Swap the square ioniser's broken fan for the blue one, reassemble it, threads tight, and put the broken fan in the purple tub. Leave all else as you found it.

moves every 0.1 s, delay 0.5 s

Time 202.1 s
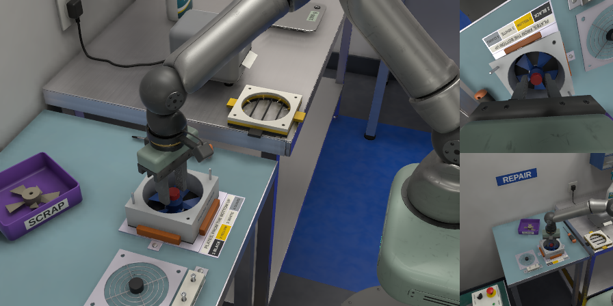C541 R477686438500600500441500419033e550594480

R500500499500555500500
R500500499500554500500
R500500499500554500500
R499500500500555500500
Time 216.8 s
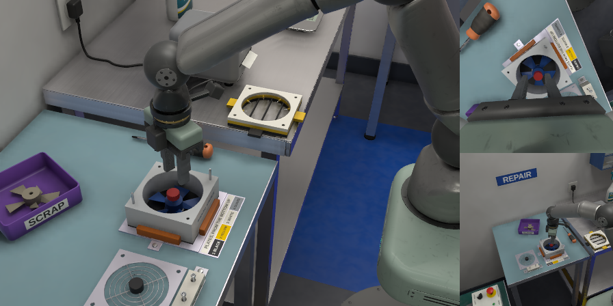C541 R480674442500600500564500423035e563578443

R529500539500490500500
R529500539500490500500
R529500539501490500500
R529500539501490500500
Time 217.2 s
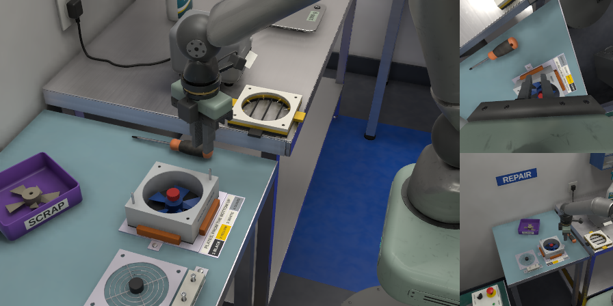C541 R493672458499600500575500434018e573573449

R529500538500490499500
R528500538500490499500
R524500532500491500500
R519501525500493500500
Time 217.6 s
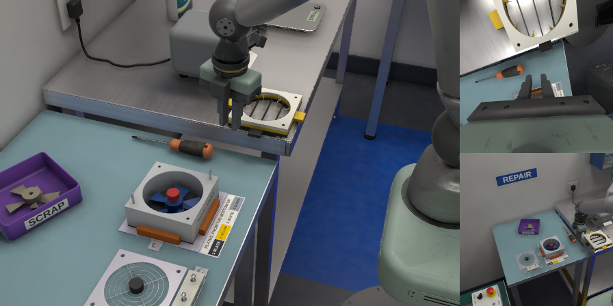C541 R507672477500600500586500448018e584569454

R510501514
hold
hold
hold
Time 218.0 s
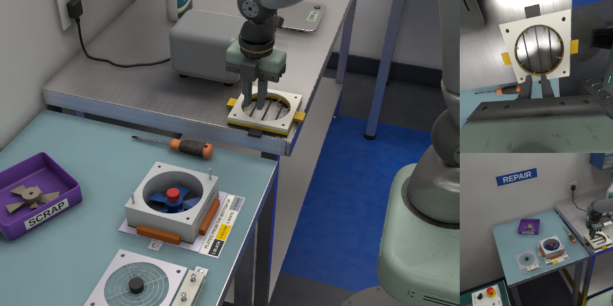C541 R520672494500600500593500462018e589568457

hold
hold
R500509501
R501519501
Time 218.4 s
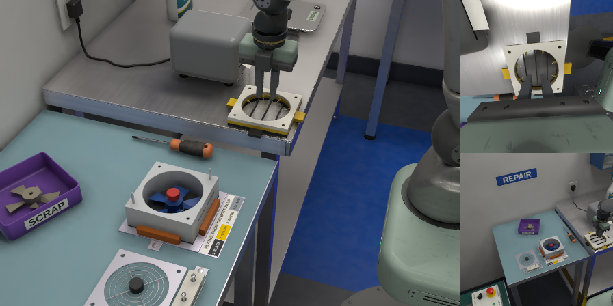C541 R524673499500600500594500466018e590568458

R501522501
R500520501
R500516500
R500511500
R500506500
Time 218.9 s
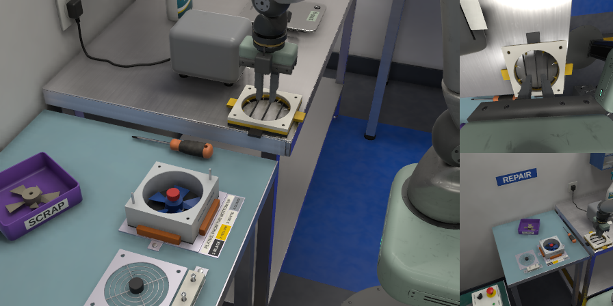C541 R524675499500600500594500466018e589568458

hold
hold
R500499500500500500482
hold
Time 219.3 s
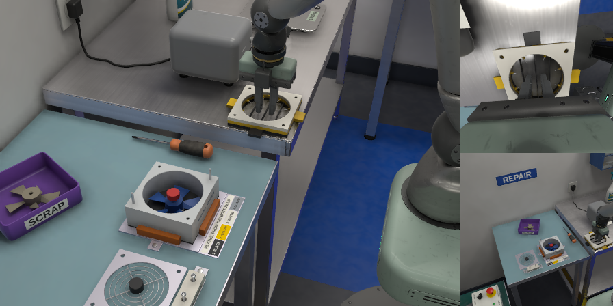C541 R524684499500600500594500466018e583570460

R500500500
hold
hold
hold
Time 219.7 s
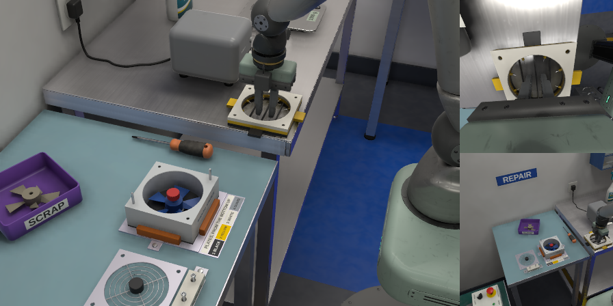C541 R524684499500600500594500466001e583570460

R500496500
R500491500
R499484499
R497478497
R491474488
R483475477
R476484467
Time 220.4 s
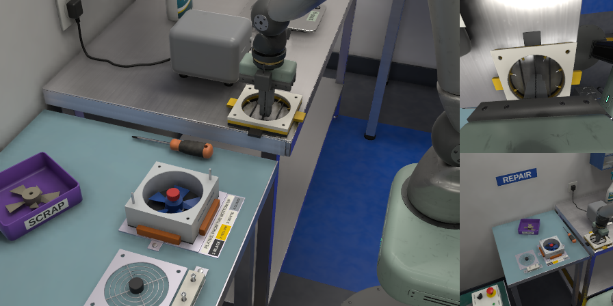C541 R524684499500600500594500466001e583570460

R471494462
R470499460
R469500459500501500500
R469500459
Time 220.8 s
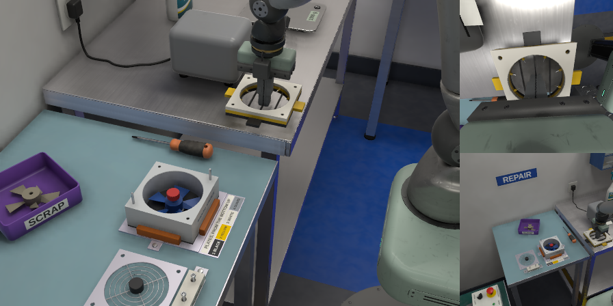C541 R522675497500600500594500466001e588568458

R470500459
R470499459
R470499459
R470500460
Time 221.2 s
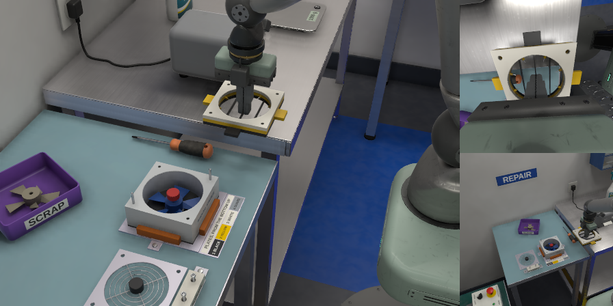C541 R510671481500600500594500466001e585569455

R470500460
R471500462500501500500
R474500465
R481504475
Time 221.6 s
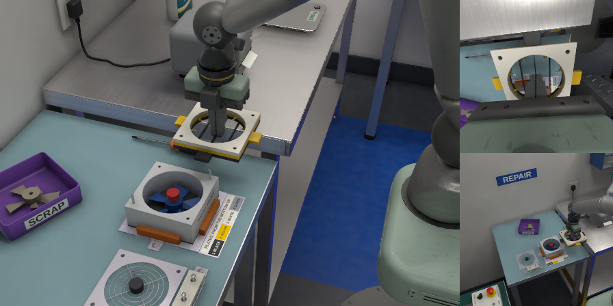C541 R496671463500600500594500465001e576571451

R489508485
R495506494
hold
R500499500
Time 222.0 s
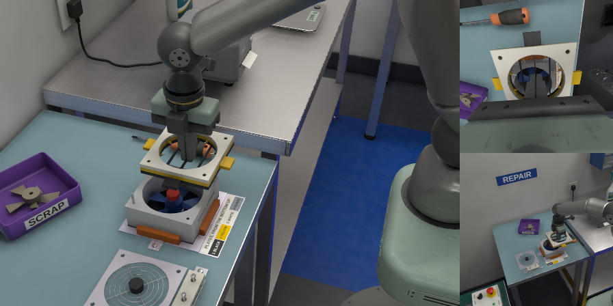C541 R482671443501600500593499464001e563578445

hold
hold
hold
hold
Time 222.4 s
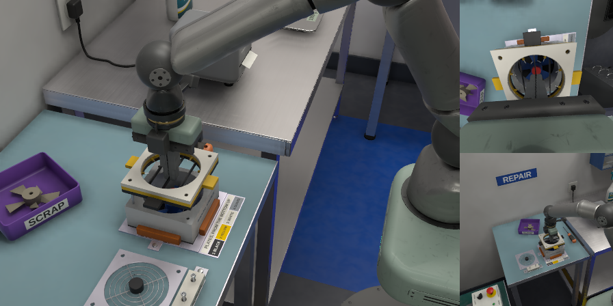C541 R477674438501600500593500464001e560580443

hold
R500502501
R500505501
R500506500
R500506500
R500506500
R500507500
R500507500
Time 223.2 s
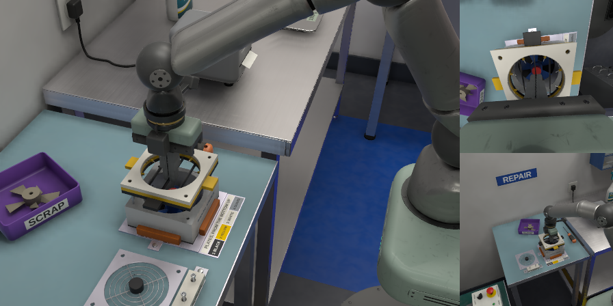C541 R477675438500600500593500464001e560580443

R500507500
R500506500
R500506500
R500505500
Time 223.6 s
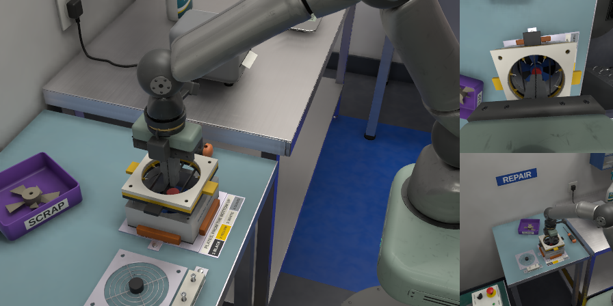C541 R477678438500600500593500464001e559581443

R500504500
hold
hold
R500500500500500500517
